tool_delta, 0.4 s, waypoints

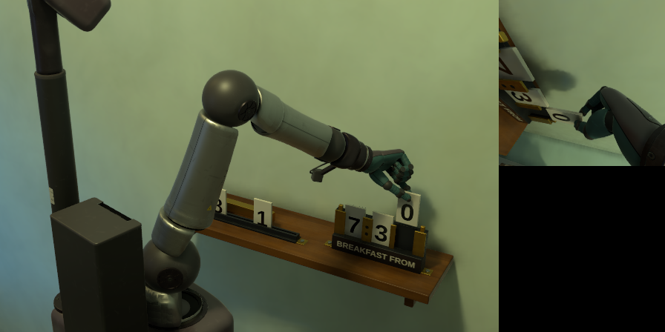R 358 746 1442, 68 65 -34, 51 -9 86, 0, tips 15 37 124, 16 53 126, 6 46 63, -10 43 56, -22 42 51. Camera 935, 0 43 90, 100 0 0

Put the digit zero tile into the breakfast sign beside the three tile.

R504502503501500497500t501508498i501492497m500499501r500500500l500500500
